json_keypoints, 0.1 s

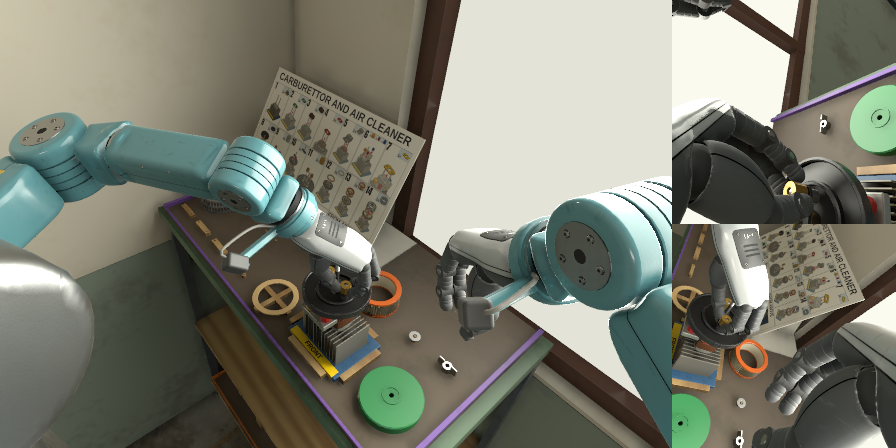R 478 -239 265, 0 0 -100, 76 65 0, 22, tips 15 28 125, 24 65 125, 7 66 126. L 523 -74 166, 24 4 -97, -36 93 -5, 9, tips 18 -35 124, 24 -59 124, 6 -59 125. Base. Camera 160 -263 620, 67 38 -64, 52 -85 4
{"right": {"points": [477.7, -238.6, 385.1, 461.7, -252.6, 265.1, 493.7, -224.9, 265.0], "thumb": [15.0, 28.1, 124.8], "index": [24.0, 65.2, 125.3], "middle": [6.6, 65.6, 125.8]}, "left": {"points": [493.6, -78.8, 282.2, 517.3, -60.2, 165.2, 527.7, -87.1, 166.6], "thumb": [17.9, -35.4, 123.8], "index": [23.9, -59.1, 124.4], "middle": [6.2, -59.4, 125.0]}, "base": [0.0, 0.0, 0.000]}

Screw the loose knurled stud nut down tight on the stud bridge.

{"right": {"points": [478.2, -238.9, 385.1, 462.0, -253.1, 265.1, 494.3, -225.1, 265.1], "thumb": [15.2, 28.1, 124.8], "index": [24.0, 65.1, 125.4], "middle": [6.6, 65.5, 125.8]}, "left": {"points": [497.3, -90.5, 281.3, 511.4, -63.5, 164.2, 532.7, -85.8, 165.7], "thumb": [16.9, -34.4, 123.8], "index": [23.7, -60.7, 124.3], "middle": [5.9, -60.7, 124.9]}, "base": [0.1, 0.1, 0.000]}
